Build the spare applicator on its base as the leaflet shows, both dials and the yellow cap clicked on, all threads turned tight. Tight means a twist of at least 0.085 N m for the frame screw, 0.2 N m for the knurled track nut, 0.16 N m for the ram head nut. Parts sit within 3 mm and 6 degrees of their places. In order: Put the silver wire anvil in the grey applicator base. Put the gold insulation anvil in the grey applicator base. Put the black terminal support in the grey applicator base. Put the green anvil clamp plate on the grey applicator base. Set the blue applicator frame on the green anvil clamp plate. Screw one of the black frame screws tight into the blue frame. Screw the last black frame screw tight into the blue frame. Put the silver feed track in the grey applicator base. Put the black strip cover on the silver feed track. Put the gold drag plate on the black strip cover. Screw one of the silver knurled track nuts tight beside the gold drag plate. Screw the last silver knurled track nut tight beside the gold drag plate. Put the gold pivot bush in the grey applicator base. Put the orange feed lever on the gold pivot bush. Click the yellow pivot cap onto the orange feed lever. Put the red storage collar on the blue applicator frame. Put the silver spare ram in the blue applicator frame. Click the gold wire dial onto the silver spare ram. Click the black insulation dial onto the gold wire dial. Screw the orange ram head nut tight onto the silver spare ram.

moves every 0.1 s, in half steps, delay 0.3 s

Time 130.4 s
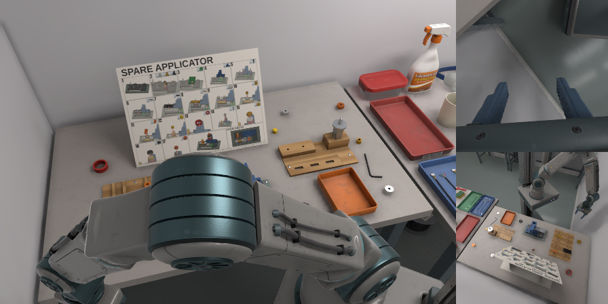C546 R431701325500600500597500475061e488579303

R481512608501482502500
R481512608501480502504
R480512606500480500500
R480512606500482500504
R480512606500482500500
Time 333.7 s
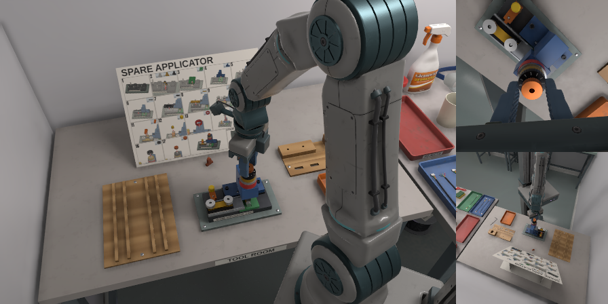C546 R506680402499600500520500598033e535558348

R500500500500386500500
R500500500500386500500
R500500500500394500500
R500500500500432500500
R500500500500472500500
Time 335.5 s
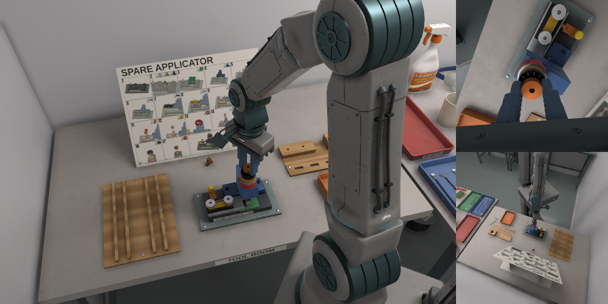C546 R506680402500600500443500582025e536558349

R500500500500614500500
R500500500500614500500
R500500500500614500500
R500500500500614500500
R500500500500614500500
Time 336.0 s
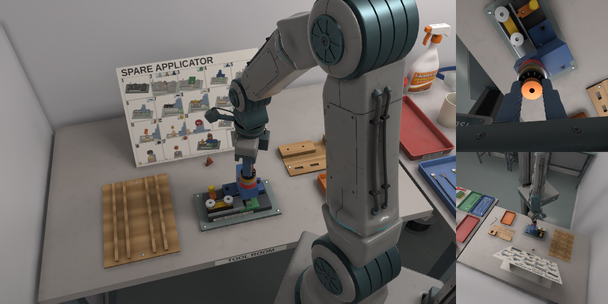C546 R506680402499600500539500592025e534558348

R500500500500614500500
R500500500500614500500
R500500500500614500500
R500500500500614500500
R500500500500614500500e498500501
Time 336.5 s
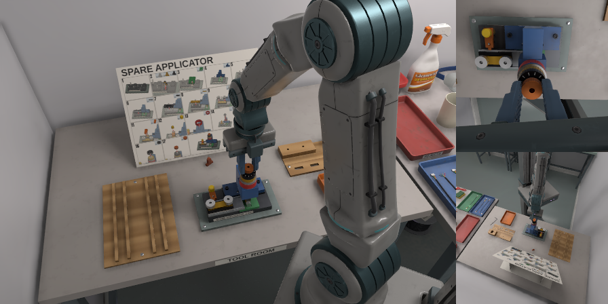C546 R506681402500600501599500514025e532558347

R500500500500614500500
R500500500500614500500
R500500500500612500500
R500500500500614500500
R500500500500614500500
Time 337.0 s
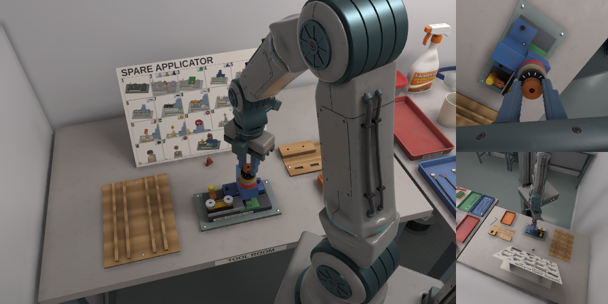C546 R506681402500600500564500423025e530558346

R500500500500614500500
R500500500500614500500
R500500500500614500500
R500500500501614502500
R500500500501606502500
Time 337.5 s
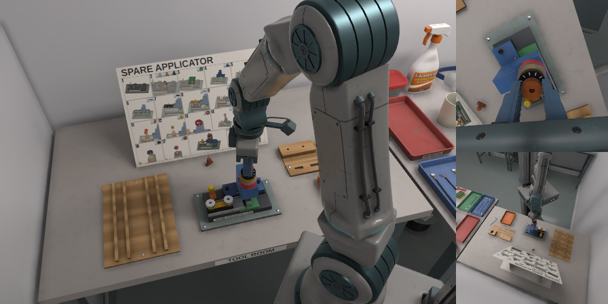C546 R506681402500600500468500405025e528559345

R500500500500568500500
R500500500500526500500
hold
hold
R500500500500500500510
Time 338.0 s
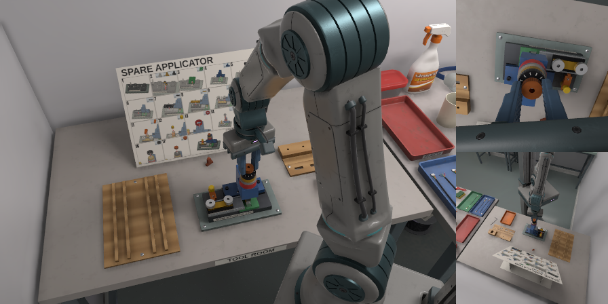C546 R506681402500600500409500458025e525559344

R500500500500500500508
hold
hold
R500500500500476500500
R500500500500432500500
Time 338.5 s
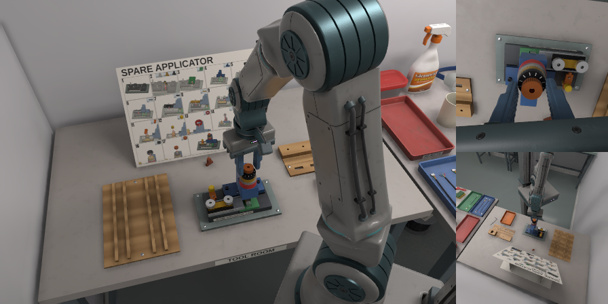C546 R506681402500600500409500458033e525559344

R500500500500400500500
R500500500500388500500
R500500500500386500500
R500500500500386500500
R500500500500386500500
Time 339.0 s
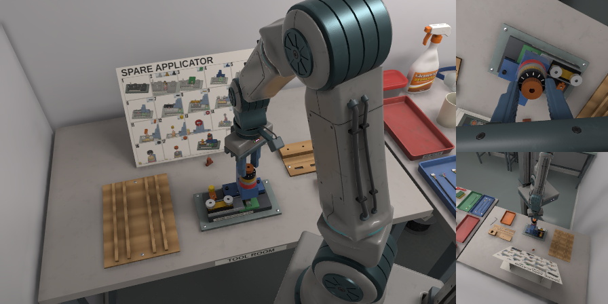C546 R506681402500600501441500419033e527559345

R500498500500386500500
R500498500500386500500
R500500500500388500500
R500500500500388500500
R500500500500386500500
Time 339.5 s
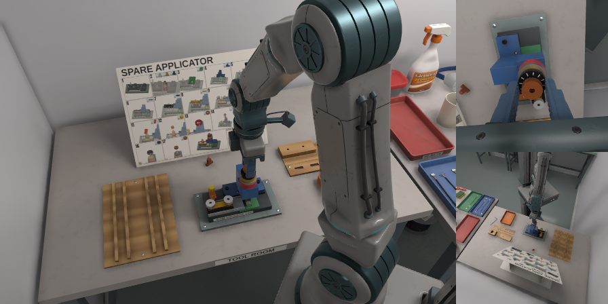C546 R506681402500600501538501408033e530558346

R500500500500386500500
R500500500499386498500
R500500500499386498500
R500500500500386500500
R500500500500386500500
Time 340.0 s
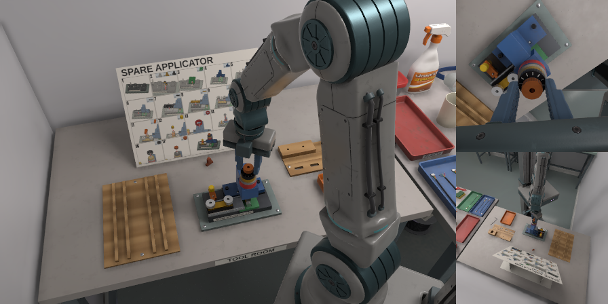C546 R506681402499600501599501484033e532558347

R500500500500386500500
R500500500500388500500
R500500500500388500500
R500500500500386500500
R500500500500386500500
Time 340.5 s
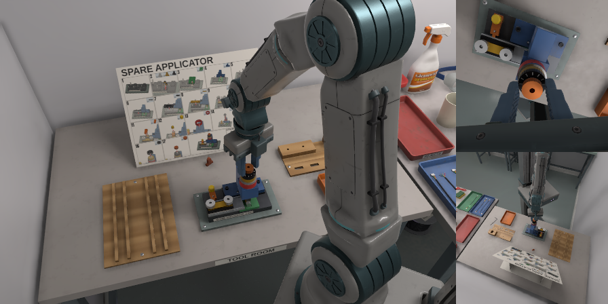C546 R506681402500600500565500576033e534558348

R500500500500386500500
R500500500500386500500
R500500500500386500500
R500500500500386500500
R500500500500412500500
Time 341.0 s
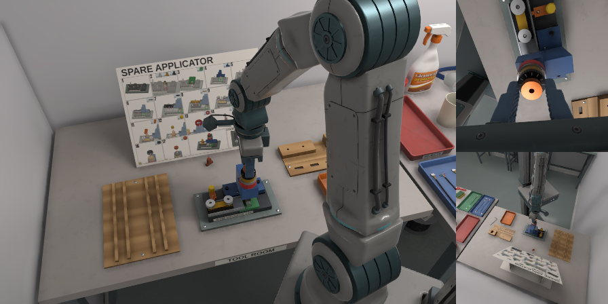C546 R506681402500600500470500595033e536558349

R500500500500454500500
hold
hold
R500500500500502500468
hold
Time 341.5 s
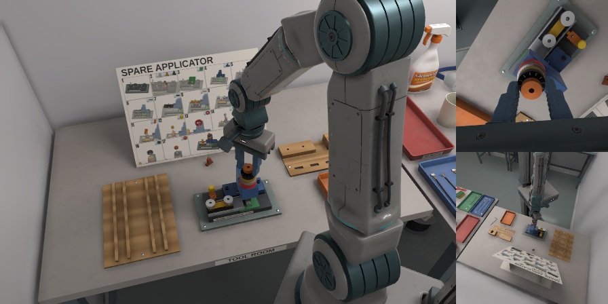C546 R506681402500600500415500552033e537558350

hold
hold
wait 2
R500500500500544500500
R500500500500590500500
R500500500500612500500
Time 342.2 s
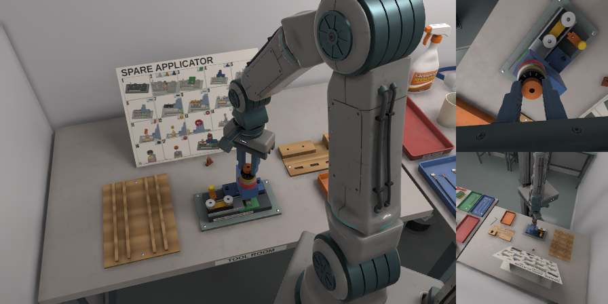C546 R506681402500600500415500553024e537558350

R500500500500614500500
R500500500500614500500
R500500500500614500500
R500500500500614500500
R500500500500614500500
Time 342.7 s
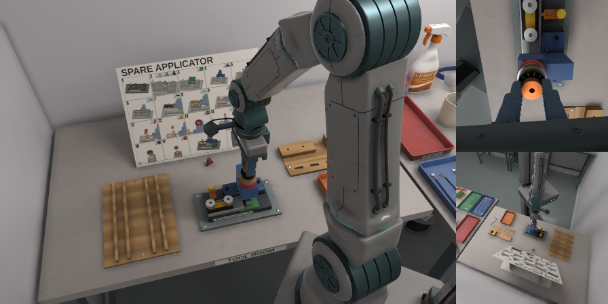C546 R506681402500600500490500599024e535558349

R500500500500614500500
R500500500500614500500
R500500500500614500500
R500500500500612500500
R500500500500612500500
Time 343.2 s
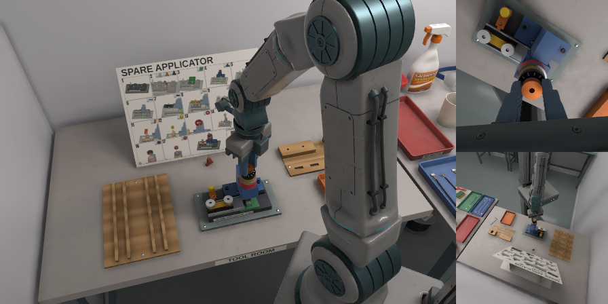C546 R506681402500600500579500561024e533558347

R500500500500614500500
R500500500500614500500e499500498
R500500500500614500500
R500500500500614500500
R500500500500614500500
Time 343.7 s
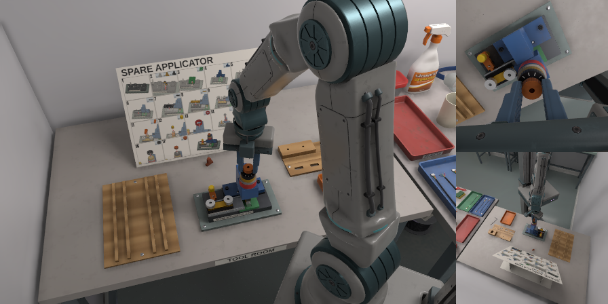C546 R506681402500600500594500465024e531558347

R500500500500614500500
R500500500500614500500
R500500500500614500500
R500500500501614502500
R500500500500616500500
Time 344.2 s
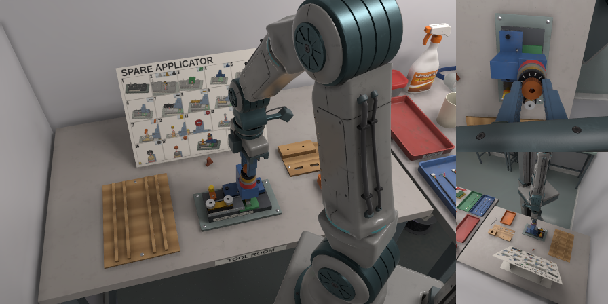C546 R506681402500600500519500402024e529559346

R500500500500616500500
R500500500500618500500
R500500500500612500500
R500500500500570500500
R500500500500530500500
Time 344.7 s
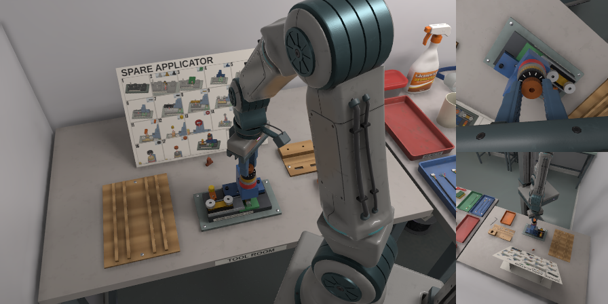C546 R506681402500600500427500432025e526559344

hold
hold
R500500500500510500500
R500500500500516500500e483502494
hold
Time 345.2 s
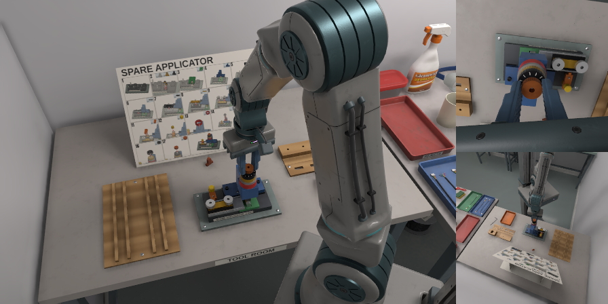C546 R506681402500600500410500457025e525559344

hold
hold
R500500500500502500510
R500500500500502500508
hold
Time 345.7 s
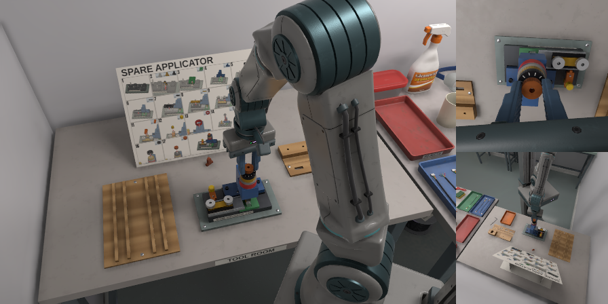C546 R506681402500600500407500463025e523559343

Re491502496
R500488500500500500506
R500468500e508494477
R502448499500500500528e514490464
R499434498e511492455
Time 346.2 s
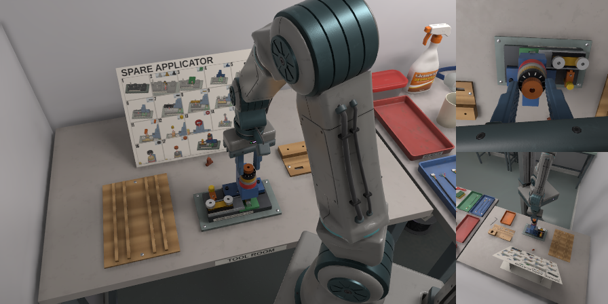C546 R506680402500600500407500463039e523559342

R498428501500500500516e510494453
R500434500e508496457
R500442500e505496465
R500464500e502498478
R500486500
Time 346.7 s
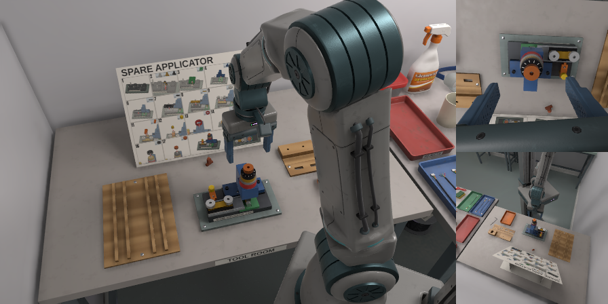C546 R506664403499600501407500463083e526557331

hold
hold
hold
hold
hold
